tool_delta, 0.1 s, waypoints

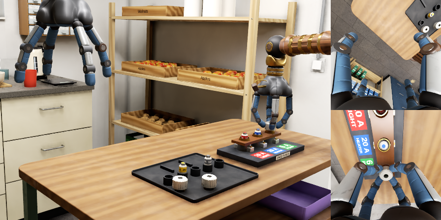R 403 338 1418, 0 100 -1, 11 1 99, 33, tips 0 -26 179, 27 0 178, 0 26 178, -26 1 179. L -229 113 921, 0 100 0, 76 0 65, 195, tips 0 110 179, 110 0 179, 0 -110 179, -110 0 179. Base. Camera 1283, 1 21 98, 100 -3 0

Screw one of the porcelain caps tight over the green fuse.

R502499499500501527486t500513494i483501491m500483492r519499490 L500499500500500500500 B500500500
